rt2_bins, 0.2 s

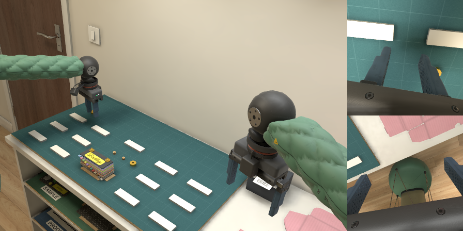R 651 -85 1090, 0 0 -100, 0 -100 0, 110. L 696 762 875, 3 0 -100, -8 100 0, 42. Camera 144 -369 1606, 58 64 -51, 77 -64 6

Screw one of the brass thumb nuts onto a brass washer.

0 128 128 128 128 128 128 0 144 159 123 127 132 176 157
